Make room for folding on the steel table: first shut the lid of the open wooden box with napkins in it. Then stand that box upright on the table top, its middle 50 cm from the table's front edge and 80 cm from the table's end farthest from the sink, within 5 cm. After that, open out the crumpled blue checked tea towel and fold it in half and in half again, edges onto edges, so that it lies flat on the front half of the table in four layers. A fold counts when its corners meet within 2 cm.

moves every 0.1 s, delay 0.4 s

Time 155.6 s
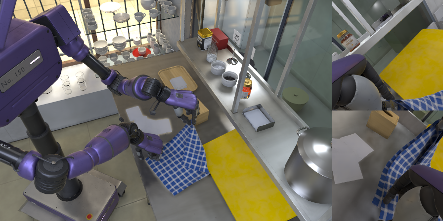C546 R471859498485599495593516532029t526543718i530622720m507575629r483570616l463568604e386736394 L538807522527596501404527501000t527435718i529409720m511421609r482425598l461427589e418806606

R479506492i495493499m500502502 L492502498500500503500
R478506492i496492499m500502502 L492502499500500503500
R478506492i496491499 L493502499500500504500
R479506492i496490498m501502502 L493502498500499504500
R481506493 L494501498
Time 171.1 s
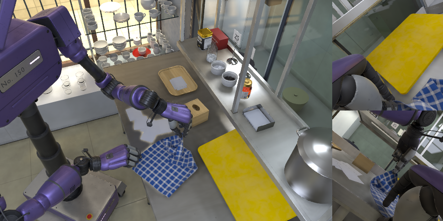C546 R453864496559578521573437527012t526554718i531609720m508576630r483570616l463568604e330790368 L527831519515599500401515499000t527435719i529412719m511421610r482425598l461427589e407813604

R496498500t500505500i499496500m501500500
R497498500i498496500
R497498500t500505500i498496500m502500500
R497498499t500505500i499496500
R497498499t500505500i499495500
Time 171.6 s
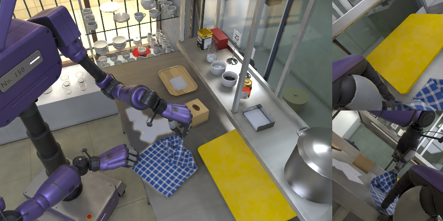C546 R452864495559578522573437527004t526559718i532603720m507576630r483570615l463568604e329790368 L527831519515599500401515499000t527435719i529412719m511421610r482425598l461427589e407813605

R498498500t500505500i500495500m501501500
Rt500505500i500495500
Rt500505500i500494500
Rt500501499i500494499
Rt500503499i499496499m501500500
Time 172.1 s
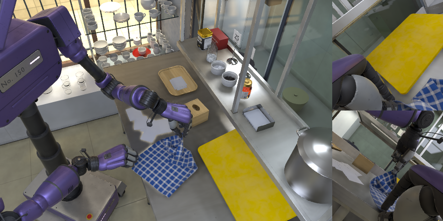C546 R451863495559578522573437527000t527567718i530596720m509576630r483570615l463568604e328790367 L527831519515599500401515499000t527435719i529412719m511421610r482425598l461427589e407813605

Rt500508498i500492498m501500498r500500499l500500499
Rt501511497i501492497m501499494r500500495l501501496
Rt501510498l501501495
Rm500500494r500500495
Rm500500495r500501495l500501496
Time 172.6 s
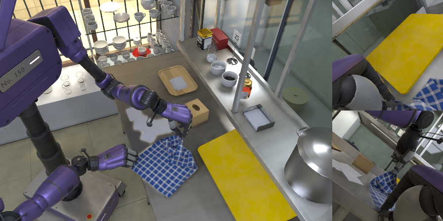C546 R451863495559578522573437527000t526568718i529593720m511577630r483570615l463568604e328790367 L527831519515599500401515499000t527435719i529412719m511421610r482425598l461427589e407813605

Rm500501496
R499498501r499502497 L499498501
R501490501e510493498 L502495503
R503480502m500500499l501500499e514488496 L505491505500500498500
R504472503e515485495 L507487507500501497500
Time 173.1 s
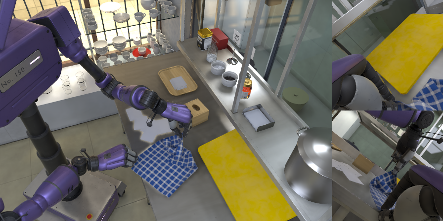C546 R451863495559578522573437527000t526570719i529594720m511576621r483571608l463570598e328790367 L527831519515599500401515499000t527435719i529412719m511421610r482425598l461427589e407813605

R504469503t501509497i501490497m500500498r500500499e515484494 L508484508500501497500
R502466504t501510497i501489497m500500497r500501498l501501498e516483494 L508481509499501497500
R502464503t501511496i502488496m500501496r500501497l500501497e516482494 L508479509499501496500
R501458504500501500500t501512496i502487496m500501496r500501496l500501497e517480494 L508472510499501495500
R500453504t501513496i502487496m500501496r500501496l500501497e519478494 L507466510500501495500
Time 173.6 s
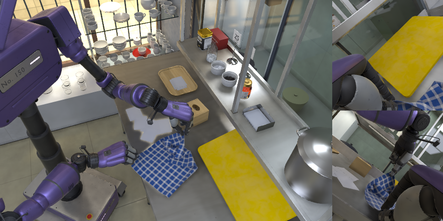C546 R453854495559578522573437527000t526570719i529594720m511577619r482572606l462570596e331786365 L530827521518598500402518500000t527435719i529412719m511421610r482425598l461427589e408812606

R499450505500501500500t501514496i502486496m500501497r500502496l501501497e520476494 L506463510500502494500e517489504
R500451505500502501500m500501497e520476495 L507463510499502494500e516489505
R500450506m500501497r499502497l500501498e520476497 L507464511499501494500i502512496e515489503
R499450506500501500500t502516495e520475497 L507463512499501495500
R499450505500501500500i503486495e520474497 L506462510500502495500
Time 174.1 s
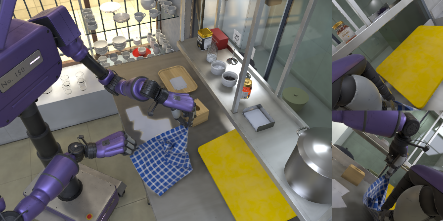C546 R453832497559578521573437526000t526569718i529593720m511578613r483573601l462572592e338777361 L535813525526597499404526502000t527435719i529412719m511421610r482425598l461427589e412810610

R499450504500501500500e519474498 L506461510500502495500
R499449505500501500500e519474500 L504461509499501495500
R499450506500502500500e520473501 L504461509499501495500
R499451506i501486495e520473502 L503460509500501495500
R499453506l501500499e518473501 L502461509500501496500
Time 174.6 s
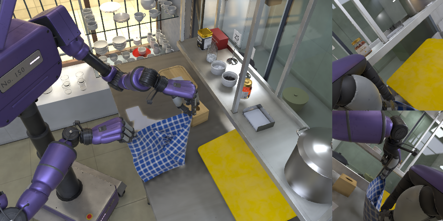C546 R454803499559578520575438523000t526569718i529592720m511579610r482575598l461573590e349763359 L540790531537593497407537505000t527436719i529412719m511421610r482425598l461427589e419804617

R499454506499501500500e517474502 L501462507499501497500
R498454506e516474503 L501460507499501497500
R498453507500501499500e516472502 L500460507500500497500
R498454507500501499500e515472503 L499459507500500497500
R498454506500502500500e515472504 L499459506500501497500
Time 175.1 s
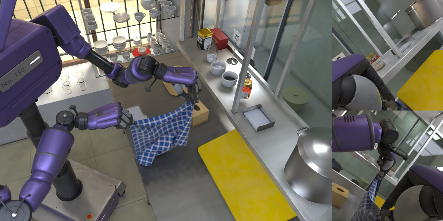C546 R453778501559579518576438522000t526569718i529593720m511579610r482575598l461573589e360750361 L543769535544589495411545507000t527436719i529412719m511421610r482425598l461427589e426798619

R498454506e513472503 L499459507500501497500
R497454507e511473503 L499459507499501497500
R498454507e510472503 L499458507499501497500
R498455506500501499500e509471503 L499458506500501498500
R498455506500502499500e509472504 L499458506500500497500
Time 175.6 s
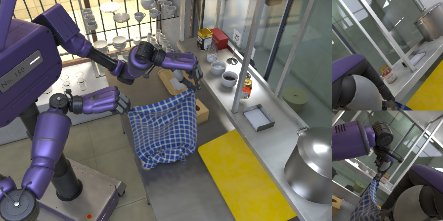C546 R452754504559579518576438520000t526569718i529593720m511579610r482575598l461573589e370735365 L544748539549587494413549508000t527436719i529413719m511421610r482425598l461427589e435790618

R497455506e508473505 L499459506500500497500
R497454507500501500500e506474503 L499459506499501497500
R497454507e505475504 L499458507499501497500
R497454507e504476504 L499458507499501497500
R496457506500501500500e503476504 L498461506500501497500
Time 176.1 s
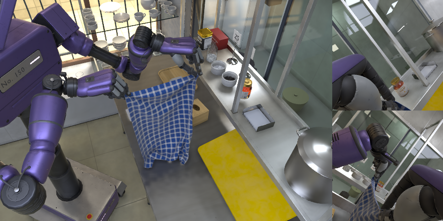C546 R452732506560579516576438518000t526569718i529593720m511579610r482575598l461573589e376721369 L544728542553585493416553509000t527436719i529413719m511421610r482425598l461427589e443781616

R498458505500502499500 L499461506
R498465505 L499468506499500497500
R497478504 L498480504
R498488502 L500490502
L500496500
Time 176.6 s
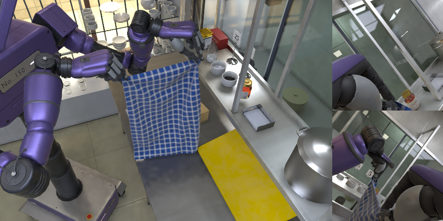C546 R451708509559579516577439517000t526569718i529593720m511579610r482575598l461573589e382704375 L545706545557582492419557510000t527436719i529413719m511421610r482425598l461427589e453769613

hold
hold
hold
hold
hold
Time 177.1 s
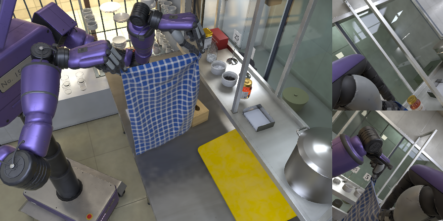C546 R451700510559579515577439517000t526570718i529593720m511579610r482575598l461573589e383697378 L545698546558581491419558510000t527436719i529413719m511421610r482425598l461427589e456763612

hold
hold
hold
hold
hold
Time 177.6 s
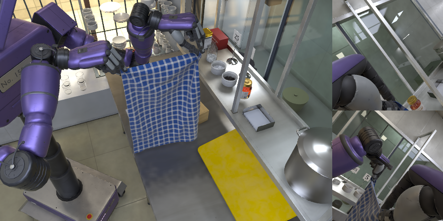C546 R451700510560579515577438517000t526570718i529593720m511579610r482575598l461573589e383697378 L545698546558581491420559510000t527436719i529413719m511421610r482425598l461427589e456763612

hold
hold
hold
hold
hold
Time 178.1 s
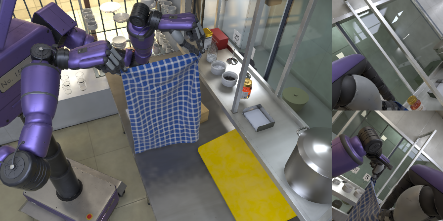C546 R451700510560579515577438517000t526570718i529593720m511579610r482575598l461573589e383697378 L545698546558581491420559510000t527436719i529413719m511421610r482425598l461427589e456763612

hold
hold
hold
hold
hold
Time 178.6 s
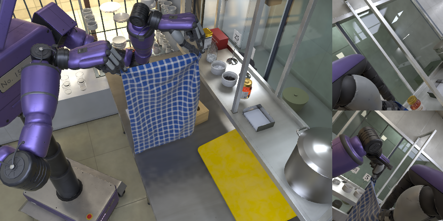C546 R451700510560579515577438517000t526570718i529593720m511579610r482575598l461573589e383697378 L545698546558581491420559510000t527436719i529413719m511421610r482425598l461427589e456763612

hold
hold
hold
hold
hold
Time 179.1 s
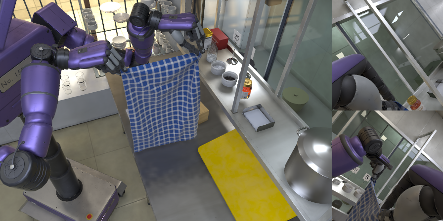C546 R451700510560579515577438517000t526570718i529593720m511579610r482575598l461573589e383697378 L545698546558581491420559510000t527436719i529413719m511421610r482425598l461427589e456763612

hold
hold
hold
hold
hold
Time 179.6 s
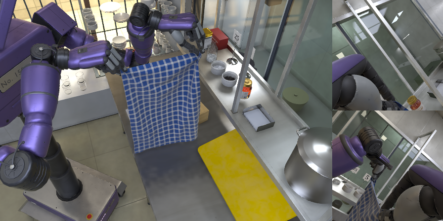C546 R451700510560579515577438517000t526570718i529593720m511579610r482575598l461573589e383697378 L545698546558581491420559510000t527436719i529413719m511421610r482425598l461427589e456763612

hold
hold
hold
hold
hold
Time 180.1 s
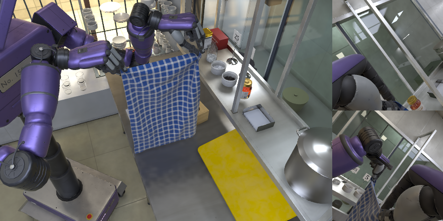C546 R451700510560579515577438517000t526570718i529593720m511579610r482575598l461573589e383697378 L545698546558581491420559510000t527436719i529413719m511421610r482425598l461427589e456763612

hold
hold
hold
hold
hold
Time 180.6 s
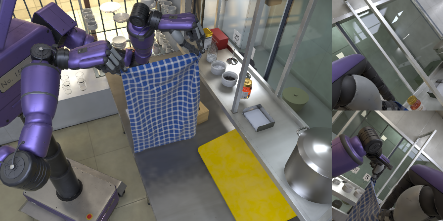C546 R451700510560579515577438517000t526570718i529593720m511579610r482575598l461573589e383697378 L545698546558581491420559510000t527436719i529413719m511421610r482425598l461427589e456763612

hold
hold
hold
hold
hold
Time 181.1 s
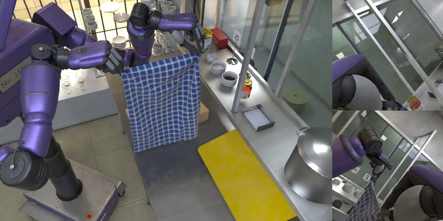C546 R451700510560579515577438517000t526570718i529593720m511579610r482575598l461573589e383697378 L545698546558581491420559510000t527436719i529413719m511421610r482425598l461427589e456763612

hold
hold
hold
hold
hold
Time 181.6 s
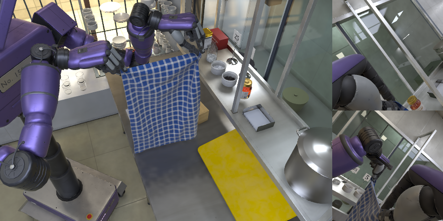C546 R451700510560579515577438517000t526570718i529593720m511579610r482575598l461573589e383697378 L545698546558581491420559510000t527436719i529413719m511421610r482425598l461427589e456763612

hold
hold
R497499503 L498502502499498499500
R497500505 L497506504499496498500
R497501506 L496508505498495497500
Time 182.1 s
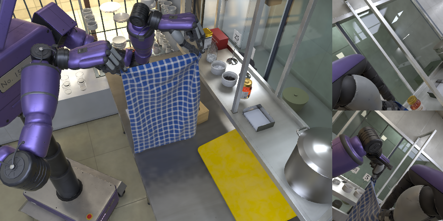C546 R451700510560579515577438517000t526570718i529593720m511579610r482575598l461573589e383697378 L545698546558581491420559510000t527436719i529413719m511421610r482425598l461427589e456763612

R497501506e497506493 L496508505498494497500
R496501505 L497508505498494498500
R496501504 L497508504499494498500
R497500505 L497506504499494498500
R497500505 L496506504499495499500
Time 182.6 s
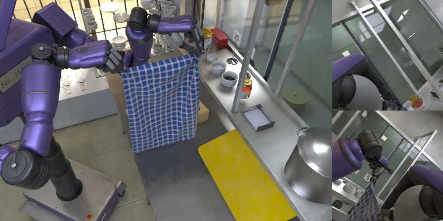C546 R451701512560579515577438517000t526569718i529593720m511579610r482575598l461573589e384697380 L544702548562578493421562502000t527436719i529413719m511421610r482425598l461427589e453768612

L497504503499497500500
R497499502 L499500502500499500500
L499498500
Lt500483495
R498499501
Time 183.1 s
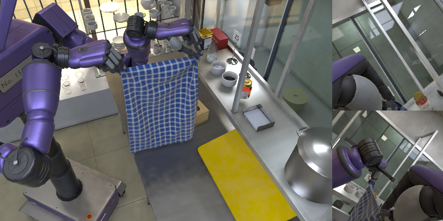C546 R450701513560579515577438516000t526569718i529593720m511579610r482575598l461573589e385696381 L543706549564576496424564493000t527436719i529413719m511421610r482425598l461427589e450773612

hold
hold
hold
hold
hold
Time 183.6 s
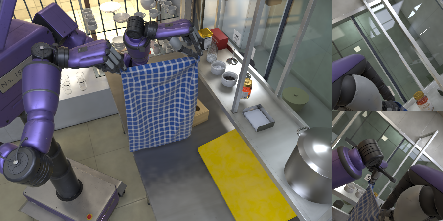C546 R450701513560579515577438517000t526569718i529593720m511579610r482575598l461573589e385696382 L543705549564577497423564493000t527436719i529413719m511421610r482425598l461427589e451773612

hold
hold
hold
hold
hold
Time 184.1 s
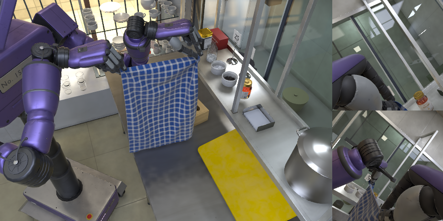C546 R450701513560579515577438517000t526569718i529593720m511579610r482575598l461573589e385697381 L543705549564577497423564493000t527436719i529413719m511421610r482425598l461427589e451772612

hold
hold
hold
hold
hold
hold
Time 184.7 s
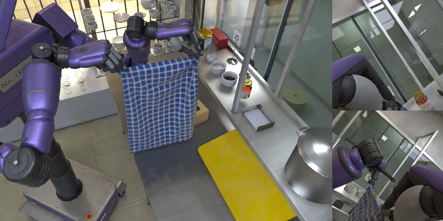C546 R450701513560579515577438517000t526569718i529593720m511579610r482575598l461573589e385697381 L543705549564577497423564493000t527436719i529413719m511421610r482425598l461427589e451772612

hold
hold
R501504494 L502503494
R505510487500501500500 L506507486500499500500
R508515480 L509511479
R509515477501501501500 L510512477
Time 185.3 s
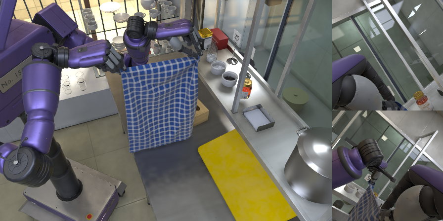C546 R450701513560579515577438517000t526569718i529593720m511579610r482575598l461573589e385697381 L543705549564577497423564493000t527436719i529413719m511421610r482425598l461427589e451772612

R508515479501501501500e482520471 L509512479500499500500
R508515481e482520474 L508511480
R507516480500502500500e483521477 L508511480
R508518478500502501500 L508515478500500500500
R509521476500502501500 L509520476500499500500
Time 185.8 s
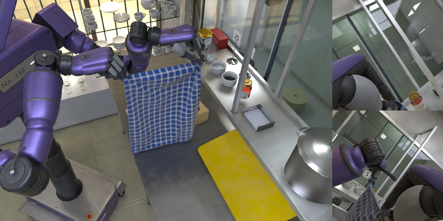C546 R454707506560579514577439515000t526570718i529593720m511579610r482575598l461573589e381702375 L547710542563577498423563492000t527436719i529413719m511421610r482425598l461427589e450774607

R509526474500503501500 L509524473e494508484
R508528474500503501500 L508527473500499500500e493509485
R507529474500503501500 L508528472499498500500e493508482
R508529473500504501500 L508528473
R508530473500504502500e479521481 L508529472500499500500
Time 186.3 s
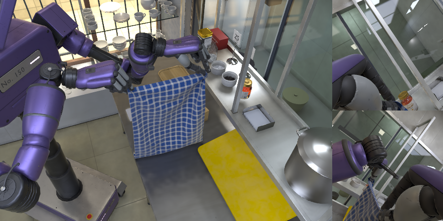C546 R460719492559580512579440513000t526570718i529593720m511579610r482575598l461573589e372713362 L553720528562579499422561491000t527436719i529413719m511421610r482425598l461427589e448776597

R508529474500503502500e478518481 L508529473500499500500
R508528473500503501500e478519484 L508529473500499500500
R508529473500504501500e479520485 L508529472500499500500
R508529473500504501500e479518485 L508528472499498500500
R508529473500503501500 L508529472499499500500e504493488
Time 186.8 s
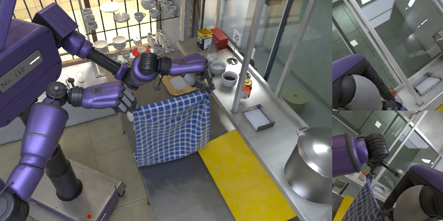C546 R465734478558581510581441508000t526570718i529593720m511579610r482575598l461573589e364722354 L558735514560580501421560488000t527436719i529413719m511421610r482425598l461427589e445780590

R508529474500503502500 L508529472499499500500e509488494
R508529474500504502500 L508528474500499500500e511484494
R509528474500504501500 L508528474499500501500e508485488
R508529473500504501500 L508528474499499501500e502490480
R508529472500503501500 L508528472499500501500
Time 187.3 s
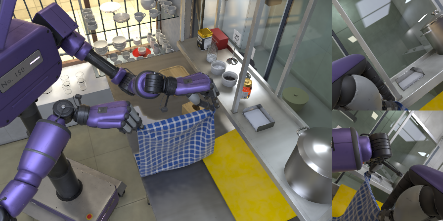C546 R470752462556583506583444503000t526570718i529593720m511579610r482575598l461573589e351732345 L564753497559581505421559484000t527436719i529412719m511421610r482425598l461427589e444780581

R509529472500503501500 L508528472499500501500
R509528473500504501500 L508528473499499501500
R508528474500504501500e489512497 L508528474
R508526476500503500500e490510497 L507525475499500500500
R506521480500503500500e493509499 L505520480499500500500
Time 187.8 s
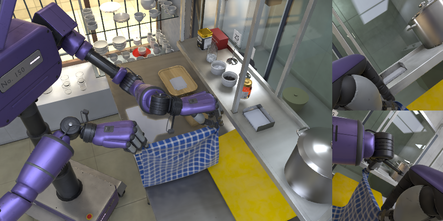C546 R475767448554584503584446498000t526570718i529593720m511579610r482575598l461573589e344737341 L569768484557582507420557482000t527436719i529412719m511421610r482425598l461427589e445776574

R504515486 L503513486
R501505494 L501505494
R499500500500501500500
hold
L499498502499500500500
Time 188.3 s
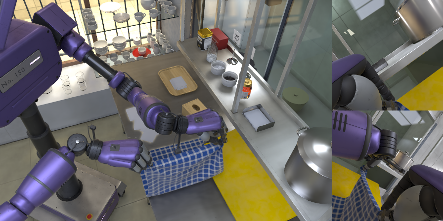C546 R480782434552585501585448494000t526570718i529593720m511579610r482575598l461573589e336743338 L574784470554584509419555479000t527436719i529412719m511421610r482425598l461427589e442773560

hold
hold
hold
hold
hold
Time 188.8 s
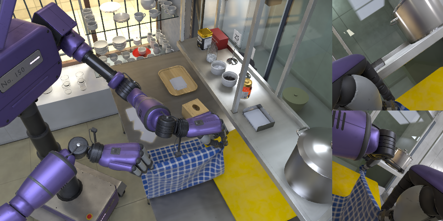C546 R481784432552585500585448492000t526570718i529593720m511579610r482575598l461573589e336744338 L574786468555583508419555479000t527436719i529412719m511421610r482425598l461427589e442773559

hold
hold
hold
hold
hold
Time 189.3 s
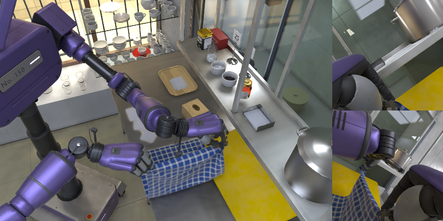C546 R481784432552585500585448492000t526570718i529593720m511579610r482575598l461573589e336744338 L574785468555583508419555479000t527436719i529412719m511421610r482425598l461427589e442773559

hold
hold
hold
hold
hold
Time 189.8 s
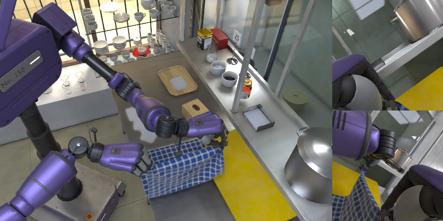C546 R481784432552585500585448492000t526570718i529593720m511579610r482575598l461573589e336744338 L574786468555583508419555479000t527436719i529412719m511421610r482425598l461427589e442773559

hold
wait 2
R493502509500501501500 L495501501500500501500
R488506518500502501500 L492505503499499502500
R485514527500504502500e519515519 L491513511499498504500
R486521532500506503500e525519526 L491520519499497505500
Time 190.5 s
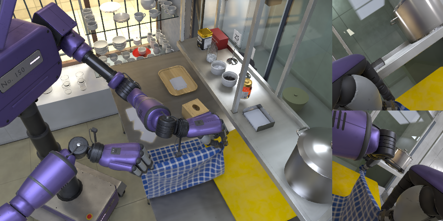C546 R481784432552585500585448492000t526570718i529593720m511579610r482575598l461573589e336744338 L574786468555583508419555479000t527436719i529412719m511421610r482425598l461427589e442773559

R489527534499507504500e528523532 L493526526499497506500
R491530534499507504500e528524535 L493529530499497507500
R491531534499507504500e526524537 L493530531499497507500
R490531533500507504500e524524538 L492529531499497508500
R491529532500507504500e522523538 L493528530499496508500
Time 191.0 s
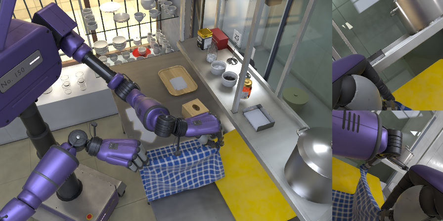C546 R474793445549587497586452485000t526570718i529593720m511579610r482575598l461573589e344753348 L570795475548587508416548475000t527435719i529412719m511421610r482425598l461427589e439778563

R491529530500507504500e519521536 L494528529500496507500
R493523525500505503500e514516530 L495522523500497505500
R495515518499503502500e510510521 L495515516500498504500
R496507509e505504511 L497505508
R497502503500500501500e501500502 L498500503
